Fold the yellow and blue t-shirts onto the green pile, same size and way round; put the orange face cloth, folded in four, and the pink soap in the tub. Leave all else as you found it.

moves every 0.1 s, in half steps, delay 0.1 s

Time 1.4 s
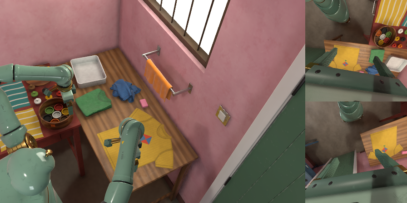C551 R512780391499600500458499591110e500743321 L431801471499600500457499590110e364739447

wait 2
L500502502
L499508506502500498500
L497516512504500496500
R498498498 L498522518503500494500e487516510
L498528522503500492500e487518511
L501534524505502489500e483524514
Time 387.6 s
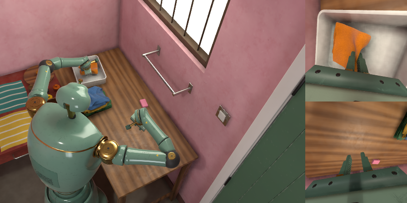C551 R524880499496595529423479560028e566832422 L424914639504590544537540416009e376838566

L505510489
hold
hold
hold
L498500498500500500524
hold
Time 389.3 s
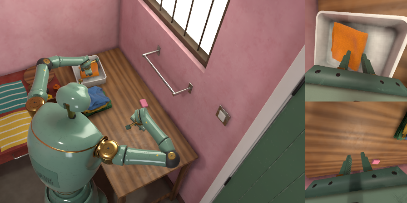C551 R524880499496595529423479560028e566832422 L426907632505591541539537415033e372831565

L506446479
L508448481496500498500
L508448481494500499500
L508446483492500499500
L510444483492500497500
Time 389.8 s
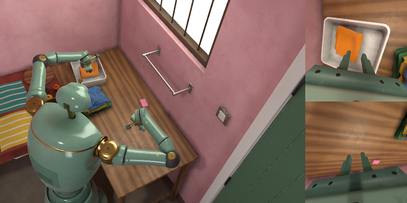C551 R524880499496595529423479560028e566832422 L428893627506592538539533414033e370824564

L512446483492500497500
L510448483492500497500
L509452487494500497500
L507462489494500499500
L505476491496500498500
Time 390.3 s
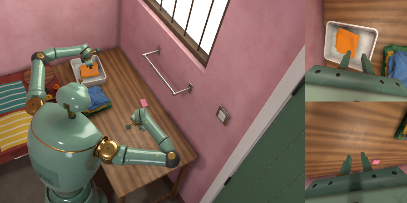C551 R524880499496595529423479560028e566832422 L431879623509595531540525412033e370818563

hold
hold
hold
hold
B500500499
B500500490
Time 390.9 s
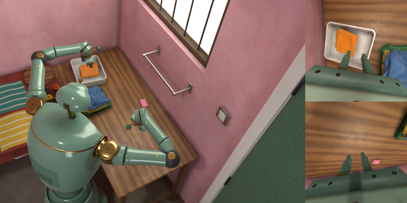C551 R524880499496595529423479560028e566832422 L432877623510595530540524411033e370818563

B500500474
B500500457
B500500444
B500500437
B500500437
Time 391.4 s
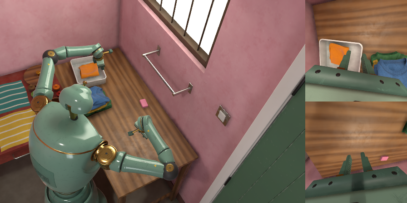C551 R533880482501595530433479571028e562832399 L462877619514595528525524406033e391818569

B500500443
L498498500 B500500455
B500500472
hold
hold
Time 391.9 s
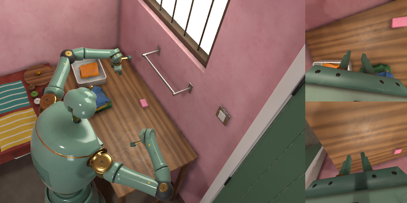C551 R539880466505595529444478580028e555832381 L486877612518595526512524404033e410817572

hold
hold
L513504487498498498540
L527510475496494498540
L546518463494492497540
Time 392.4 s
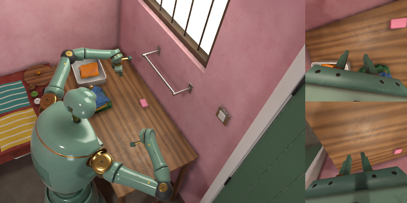C551 R538880466505595529444479580028e556832381 L489878609518595525514523404073e412818572

L561524451492490497521
L566526446489488495500
L566526444489486495500
L564526447491488495500
L564526447491488495500
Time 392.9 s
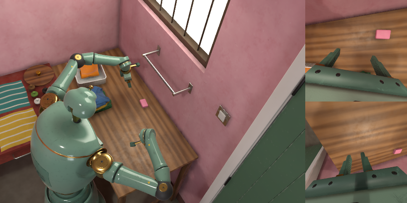C551 R538880466505596529444479580028e556832381 L506885596519596519525513404094e426822569

L562530447491488495500
L561536449491488495500
L557544453491490495500
L554552458491492495500
L550558460494494497500
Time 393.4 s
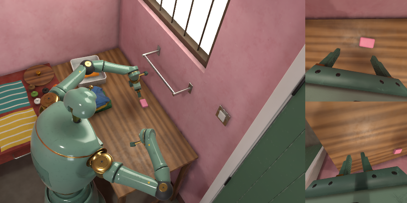C551 R538880466505595529444479580028e556832381 L522896584521597512535504407094e441830564

L546560463494494497500
L537550470496494496500
L526536479
L513518489498498498500
hold
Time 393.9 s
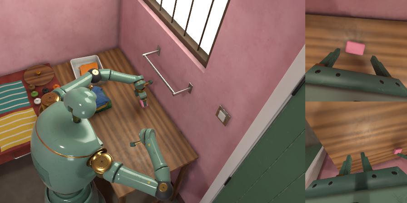C551 R539880466505595529444479580028e556832381 L531908577522597510539500408094e450839558

hold
L500498500
L500498500
hold
hold
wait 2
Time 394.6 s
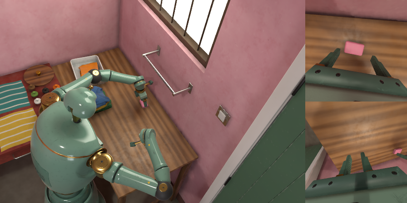C551 R538880466505595529444479580028e556832381 L531908577522597509540500408094e450839558

L500498500
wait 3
L502506502
L502512504
L505520508
L505524509502500500500
L505528508
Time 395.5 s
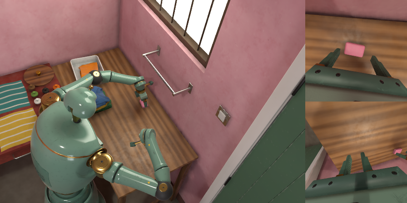C551 R538880466505595529444479580028e556832381 L532911579522597509540500408094e452842556

L505528508
L507528505
L506528503
L504522504
L504516502
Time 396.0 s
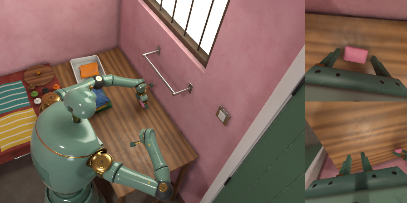C551 R539880466505595529444479580028e556832381 L533919580522597510540501408094e455848552

hold
hold
hold
L498498500500502500496
hold
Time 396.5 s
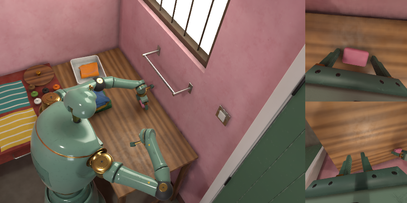C551 R538880466505595529444479580028e556832381 L534920581522597510539501408092e456849551

L500500500500500500496
hold
L500498498500500500496
hold
L498498500500500500496
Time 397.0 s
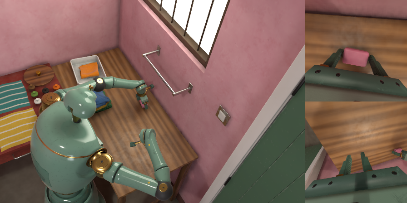C551 R539880466505595529444479580028e556832381 L534920581522597510539501408082e456849551

hold
L498500500500500500496
hold
L500498498500500498496
hold
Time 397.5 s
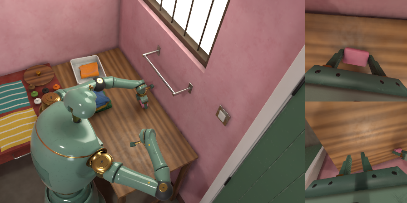C551 R538880466505595529444479580028e556832381 L533921581522597510539501408070e456849551

L500498500500500500496
hold
hold
hold
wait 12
L494482501500496500500
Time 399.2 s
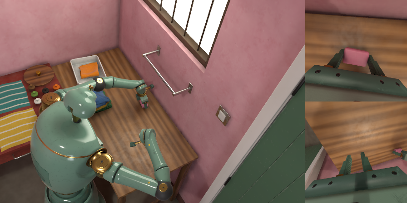C551 R539880466505595529444479580028e556832381 L534921581522597510539500408070e456849551

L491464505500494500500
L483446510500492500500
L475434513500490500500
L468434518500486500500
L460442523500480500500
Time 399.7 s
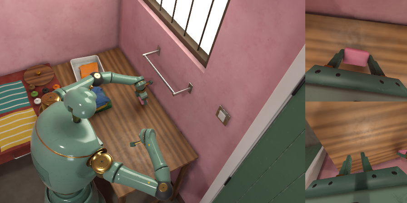C551 R539880466505595529444478580028e556832381 L530909583522597512545500411070e449839559

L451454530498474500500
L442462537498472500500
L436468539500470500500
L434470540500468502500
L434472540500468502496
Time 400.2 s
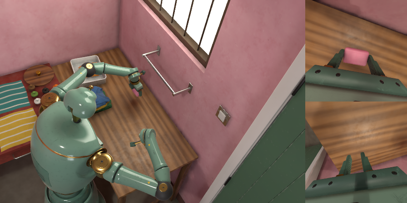C551 R538880466505595529444478580028e556832381 L516898591519597516566500425066e435831567

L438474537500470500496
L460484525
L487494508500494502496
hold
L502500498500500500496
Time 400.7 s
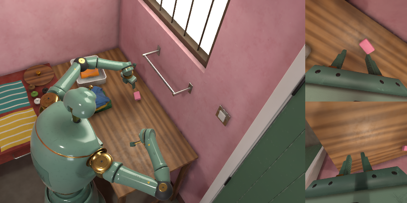C551 R538880466505595529444479580028e556832381 L506894597515597519577500437058e429828570

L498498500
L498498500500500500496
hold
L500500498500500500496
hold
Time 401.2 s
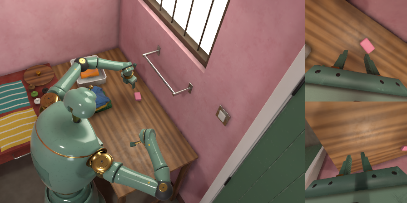C551 R539880466505595529444479580028e556832381 L506894597515597519578500437046e429828570

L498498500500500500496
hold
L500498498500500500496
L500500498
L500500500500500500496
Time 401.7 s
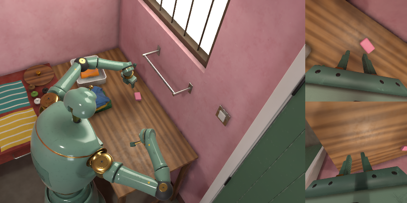C551 R538880466505595529444479580028e556832381 L506894597515597519578500437038e429828570

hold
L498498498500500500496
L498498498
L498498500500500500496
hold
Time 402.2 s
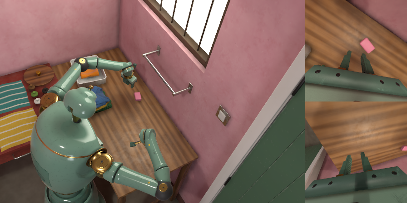C551 R538880466505595529444479580028e556832381 L505894597515597519578500437026e429828570

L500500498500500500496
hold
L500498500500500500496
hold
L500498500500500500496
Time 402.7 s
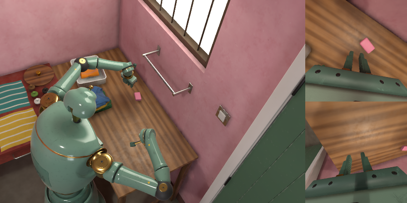C551 R538880466505595529444479580028e556832381 L506894597515597519578500437018e429828569

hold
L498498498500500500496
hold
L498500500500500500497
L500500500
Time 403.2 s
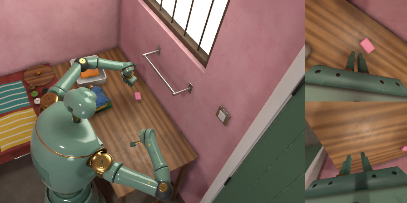C551 R538880466505595529444479580028e556832381 L505894597515597519578500437004e429828570

L500500498500500500497
L502500498500504500540
L506504497500510500540
L512512497500518500540
L517518494500524500540
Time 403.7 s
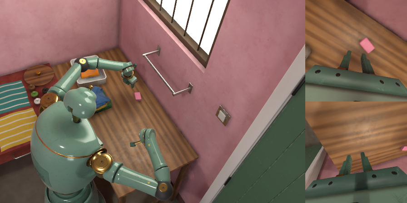C551 R538880466505595529444479580028e556832381 L506895597516597518574500433040e430829569

L521520494500528498540
L523520491500530498517
L521520494500530500500
L523522493500532500500
L521526494500530500500
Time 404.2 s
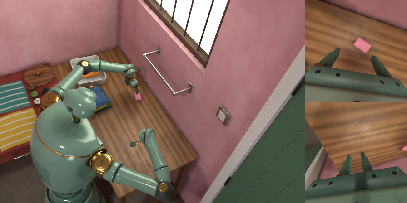C551 R538880466505595529444479580028e556832381 L512901596520597513554500416096e434834568

L521528494500528500500
L520530496500528498500
L520534498500528498500
L516532498500522500500
L514526498500516500500
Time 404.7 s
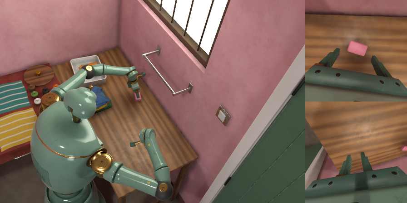C551 R538880466505595529444479580028e556832381 L518909595523597507531500405096e441841564

L508516499500510500500
hold
hold
L498498500502500498500
hold
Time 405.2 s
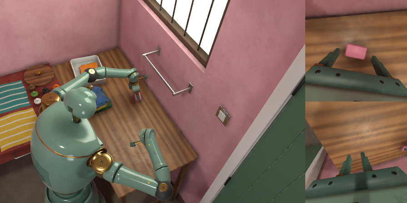C551 R538880466505595529444479580028e556832381 L519912595523597506525500403096e442843563

L500498500500500500500
hold
L500500498
L498502498
L500504500
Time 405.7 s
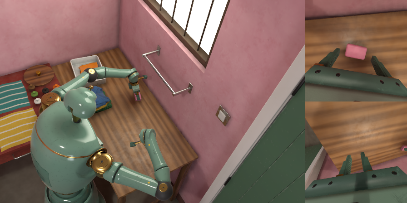C551 R539880466505595529444479580028e556832381 L519912595524597506525500403096e442843563

L502506500
L502508500
L502510500
L502510500
L502510500
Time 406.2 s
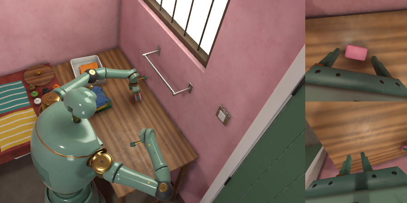C551 R538880466505595529444479580028e556832381 L520915595523597506525500403096e443845562

L502510502
L502510502
L502510500
L502510500
L502510500
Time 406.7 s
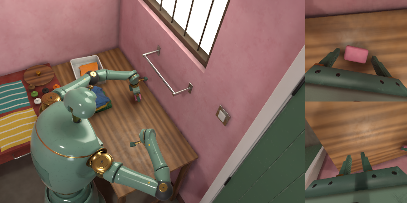C551 R538880466505595529444479580028e556832381 L521918595523597506525500403096e445847561

L502510500
L502510500
L502510500
L502510500
L502510500
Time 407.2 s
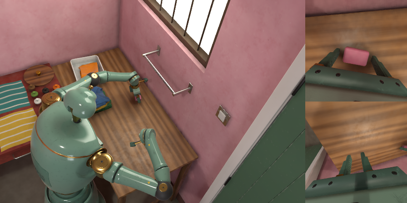C551 R538880466505595529444479580028e556832381 L521921596523597506525500403096e447849559

L502508500
L500498500
hold
L500498500500500500500
hold
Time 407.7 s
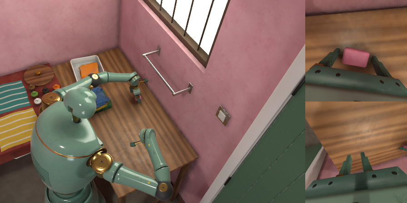C551 R539880466505596529444479580028e556832381 L522922595523597506524500403096e447850559

hold
hold
L498498500500500500460
L498498500500500500460
L500498500500500500460
L500500500500500500490
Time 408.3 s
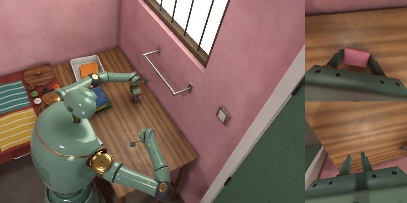C551 R538880466505595529444479580028e556832381 L521921595523597506524500403069e448850558

L500498500500500500490
L498498500500500500490
hold
hold
hold
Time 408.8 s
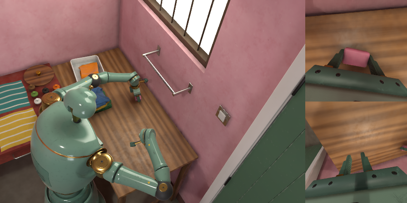C551 R538880466505595529444479580028e556832381 L521921596523597506524500403069e448850558

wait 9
L498492500
L496484500
L494478501
L494480501
L496488500
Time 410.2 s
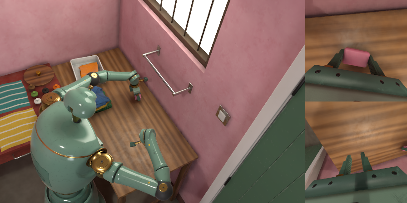C551 R538880466505595529444479580028e556832381 L521918596523597506524500403069e446847560

L498494500
hold
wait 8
L493496507500494500500
L485496514500488500500
L476494523502480500500
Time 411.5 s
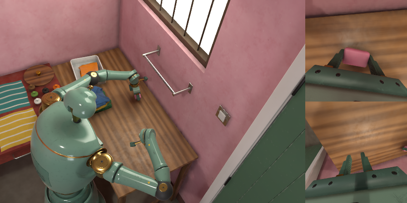C551 R539880466505595529444479580028e556832381 L520917597523597506527500404069e444846561

L471492527502474500500
L465492532500472500500
L465494532500472500500
L467492532500472500500
L467492530500472500500
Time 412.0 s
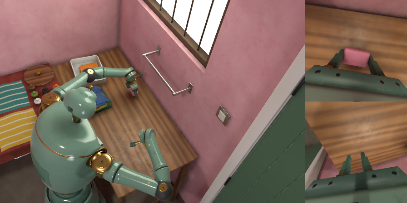C551 R538880466505595529444479580028e556832381 L512916604521597512549500413069e438844566

L467490530500472500500
L467490530500472500500
L465488532500472500500
L463486532502472500500
L461482530502472500500
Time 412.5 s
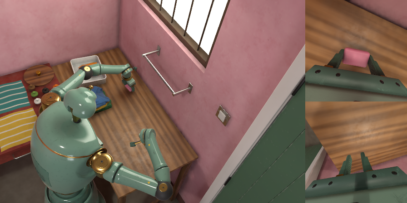C551 R539880466505595529444479580028e556832381 L503914613518597517570500428069e432842569

L461478530500472500500
L459474531500472502500
L459474531500472502500
L459472531500472500500
L459472529500472500500
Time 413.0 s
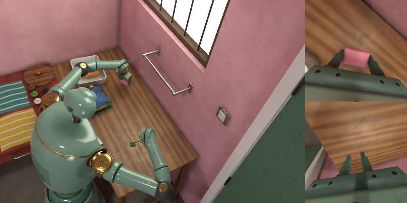C551 R539880466505595529444479580028e556832381 L492908621512597521586500449069e426838571

L459472529500472500500
L461474529500472500500
L457478527500472500500
L456482521500472500500
L451486513502472500500
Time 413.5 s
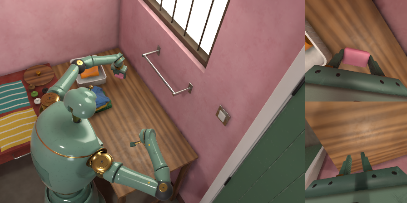C551 R539880466505595529444479580028e556832381 L482902628507597523596500472069e421835573

L449490510502472502500
L448492506500472500500
L448496504500472500500
L446496504500472500500
L446496504500472500500
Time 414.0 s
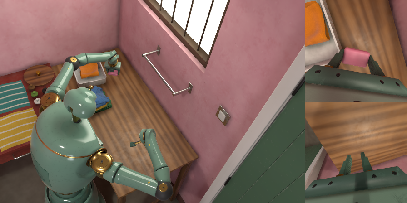C551 R538880466505595529444479580028e556832381 L468900630501597525600500498069e410832575

L448496500500472500500
L445498496500472502500
L445498492500476500500
L444500486500482500500
L441500480498484500500
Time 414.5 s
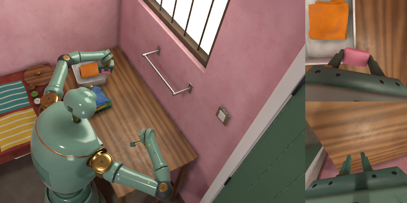C551 R539880466505595529444478580028e556832381 L454900629495597524598499522069e398831575

L441500478498484500500
L443502478500486500500
L445502478500486500500
L454502481500488500500
L466500486500490502500
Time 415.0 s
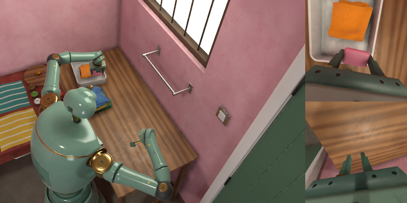C551 R538880466505595529444478580028e556832381 L439901624492597523594499535069e383831574

L481498492
hold
hold
hold
L498508500
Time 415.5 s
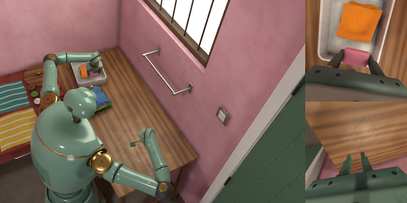C551 R538880466505595529444479580028e556832381 L436901622490597523593500538069e382831573

L496516500500500498500
L494526503e500502500
L492532503498500498500e504504502
L492536501e502512502
L494538499
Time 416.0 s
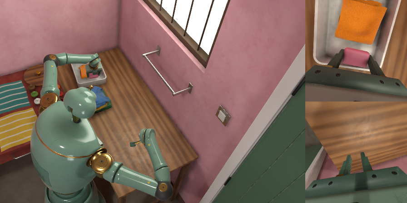C551 R538880466505595529444479580028e556832381 L435908623491597522593500538069e382833574

L494538501
L496536500
L496528498
L498520498
L500510498
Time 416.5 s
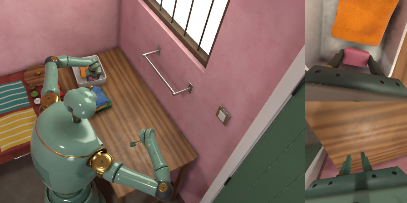C551 R538880466505595529444479580028e556832381 L433917623491597522593500538069e383836574

hold
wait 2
L498500500
hold
L498502500
L500506498
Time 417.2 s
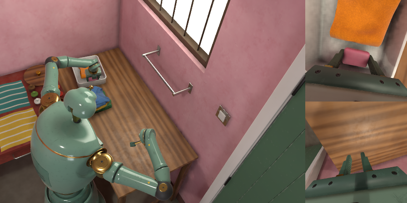C551 R538880466505595529444479580028e556833381 L433918623491597522593500538069e383837574

L500508498
L500508498
L500506500
L498506500
L498508500
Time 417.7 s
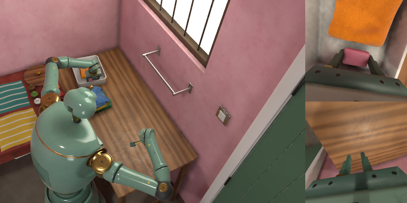C551 R538880466505595529444479580028e556833381 L433920623491597522593500538069e384838574

L498508498
L498498498
hold
L500498500
hold
